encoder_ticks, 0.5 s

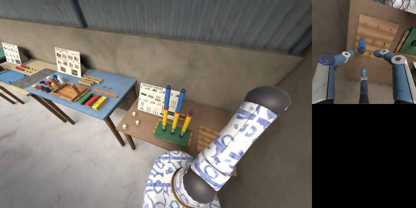R joints 41 41 -17 93 15 49 -116, 365 -402 251, 0 1 -100, 61 79 1, 56, tips 0 -36 147, 31 18 147, -31 18 147. Torso joints 576. Base. Camera 19 152 918, 66 2 -75, 2 -100 0
2514,2511,1856,3101,2215,2611,728,56,0,-36,147,31,18,147,-31,18,147,576,0,0,2048

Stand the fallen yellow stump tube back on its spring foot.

2530,2545,1868,3096,2224,2576,716,56,0,-36,147,32,18,147,-31,18,147,576,0,0,2048
